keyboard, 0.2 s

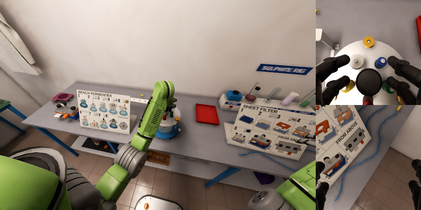R 679 456 173, 53 82 22, 39 0 -92, 126, tips 18 -74 147, 18 74 147, -18 74 147, -18 -74 147. L 53 495 512, 11 84 54, 98 0 -20, 56, tips 18 36 147, 18 -36 147, -18 -37 147, -18 38 147. Base. Camera 1575, 0 70 71, 100 0 0

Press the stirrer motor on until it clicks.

L> middle 0 1 0 ring 0 -1 0
